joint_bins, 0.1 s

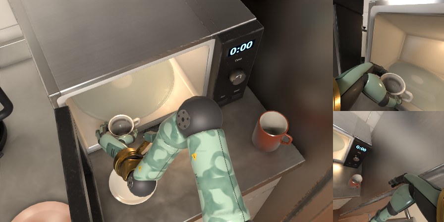R joints 151 5 84 80 114 91 -106, 340 30 339, 0 0 -100, 100 0 0, 81, tips 13 -10 103, 18 89 104, 3 90 105. L joints 117 25 -45 122 -9 69 101, 342 497 67, 83 9 -54, 10 -100 0, 49, tips 12 -8 104, 18 -70 105, 3 -69 105. Torso joints 762. Camera -44 255 823, 52 17 -84, 32 -95 0

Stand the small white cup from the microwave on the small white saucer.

128 128 128 127 128 128 128 255 128 128 128 128 128 128 128 128 128 122 133 130 143 128 151 124 109 128 128 128 128 128 128 128 128 128 128
